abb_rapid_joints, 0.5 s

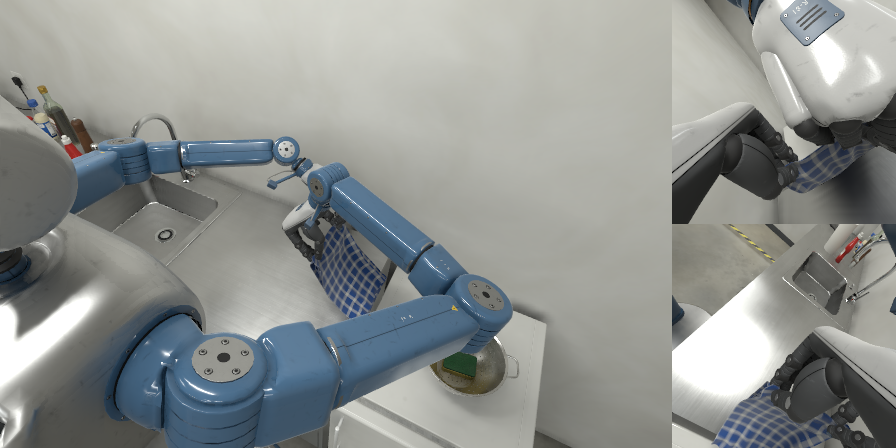R joints 67 38 -76 111 79 -78 -21, 601 -86 293, 0 -32 -95, 0 95 -32, 0, tips 22 47 175, 34 66 177, 11 67 177, -14 61 79, -31 60 72. L joints 67 25 -79 80 114 -45 -56, 748 -107 299, 0 -35 -94, -1 94 -35, 0, tips 25 -47 175, 34 -65 176, 4 -63 175, -14 -61 80, -31 -60 72. Torso joints 636. Camera -10 -437 1149, 63 29 -72, 45 -89 3
T_ROB_R: MoveAbsJ [66.9,38.1,-76.3,110.7,78.7,-78.3,-20.5], vmax, fine, tool0;
T_ROB_R: g_MoveTo 0.0;
T_ROB_R: Set_thumb [22.1,47.1,175.3];
T_ROB_R: Set_index [33.7,66.1,176.7];
T_ROB_R: Set_middle [11.0,67.4,177.2];
T_ROB_R: Set_ring [-14.1,60.8,79.3];
T_ROB_R: Set_little [-31.2,59.7,72.0];
T_ROB_L: MoveAbsJ [67.4,25.2,-78.9,80.2,114.0,-45.4,-56.0], vmax, fine, tool0;
T_ROB_L: g_MoveTo 0.0;
T_ROB_L: Set_thumb [25.1,-46.7,174.9];
T_ROB_L: Set_index [34.3,-65.3,176.3];
T_ROB_L: Set_middle [4.3,-63.4,175.0];
T_ROB_L: Set_ring [-14.2,-61.1,79.6];
T_ROB_L: Set_little [-31.2,-59.7,72.3];
Set_torso [636.2];

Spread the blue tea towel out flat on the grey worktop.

T_ROB_R: MoveAbsJ [65.9,26.7,-81.2,103.9,72.1,-77.4,-15.0], vmax, fine, tool0;
T_ROB_R: Set_thumb [24.3,77.5,164.2];
T_ROB_R: Set_index [28.5,53.3,170.8];
T_ROB_R: Set_middle [6.9,54.3,169.5];
T_ROB_R: Set_ring [-14.3,60.9,79.3];
T_ROB_R: Set_little [-30.4,59.3,72.4];
T_ROB_L: MoveAbsJ [61.3,31.8,-75.4,79.1,119.9,-48.8,-68.2], vmax, fine, tool0;
T_ROB_L: Set_thumb [25.1,-75.1,164.6];
T_ROB_L: Set_index [28.4,-53.6,171.2];
T_ROB_L: Set_middle [6.7,-54.5,169.3];
T_ROB_L: Set_ring [-14.4,-61.5,79.2];
T_ROB_L: Set_little [-30.2,-59.0,72.6];
